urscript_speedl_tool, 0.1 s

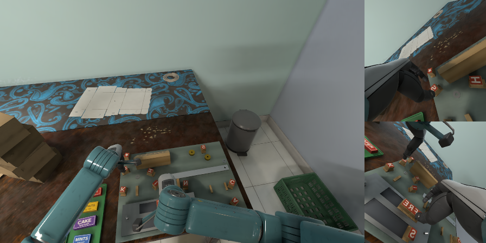R -46 580 217, 4 100 1, -18 0 98, 20, tips 15 22 124, 16 71 125, 6 43 73. L -235 598 344, 2 100 1, 36 0 -93, 18, tips 15 -24 125, 16 -70 125, 6 -43 74. Base. Camera 1420, 0 72 70, 100 0 0

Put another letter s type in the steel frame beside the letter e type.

speedl(in_tool([-0.009, 0.008, 0.001, 0.00, 0.00, 0.00]), a=5) # right
rq_move(203) # right
set_thumb([0.000, 0.000, 0.000]) # right
set_index([0.000, 0.000, 0.000]) # right
set_middle([0.000, 0.000, 0.000]) # right
speedl(in_tool([-0.002, 0.003, 0.036, -0.01, -0.05, -0.39]), a=5) # left
rq_move(207) # left
set_thumb([0.000, 0.000, 0.000]) # left
set_index([0.000, 0.000, 0.000]) # left
set_middle([0.000, 0.000, 0.000]) # left
set_base([0.000, 0.000, 0.00])
